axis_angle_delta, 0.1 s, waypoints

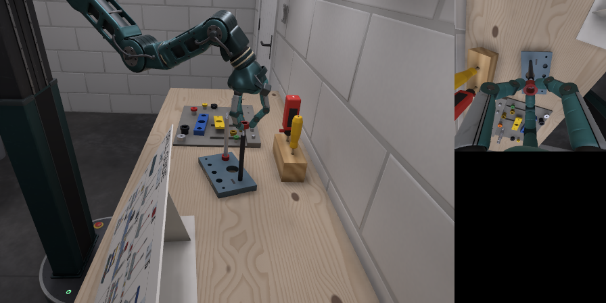R 591 -277 208, 0 0 -100, -99 17 0, 20, tips 0 -18 151, 16 9 152, -16 9 151. Base. Camera 499 -1008 547, 6 86 -51, 100 -4 4

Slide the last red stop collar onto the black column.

position: 0.0 0.0 -0.9; gripper: 0.5; thumb: 0.0 0.7 -0.3; index: -1.0 -0.6 -0.6; middle: 0.9 -0.6 -0.5
base: 0.0 0.0 0.0
